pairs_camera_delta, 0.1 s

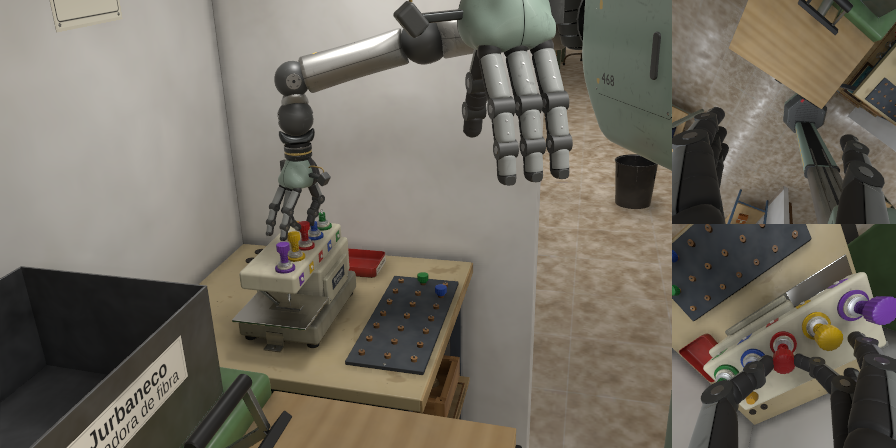R -72 -6 1541, 6 93 36, -71 29 -64, 20, tips 0 -20 145, 23 78 145, 0 17 146, -23 79 145. L 151 -77 642, 7 92 37, -16 -36 92, 126, tips 0 76 145, 23 -74 147, 0 -74 147, -23 -74 147. Base. Camera 803, -7 -92 -37

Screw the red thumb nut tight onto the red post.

R: position x=+0 y=+1 z=+0 rotation rx=+1.7 ry=+23.5 rz=+9.5 grip=-15 thumb thumb_x=+0 thumb_y=+16 thumb_z=-6 index index_x=+0 index_y=+0 index_z=+0 middle middle_x=+0 middle_y=-24 middle_z=-10 ring ring_x=+0 ring_y=-1 ring_z=+0 | L: rotation rx=+0.0 ry=+0.0 rz=+0.1
